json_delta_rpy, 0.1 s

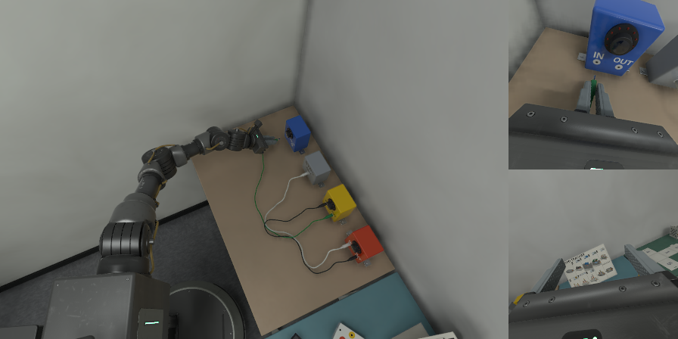R 473 -446 508, 99 13 -7, 12 -98 -13, 110. L 490 763 44, 76 28 -59, 34 -94 0, 10. Base. Camera 396 77 1200, 0 43 -90, 100 -7 -3

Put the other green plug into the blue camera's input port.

{"left": {"position": {"x": 9.7, "y": 3.8, "z": -0.2}, "grip": 0.00}}
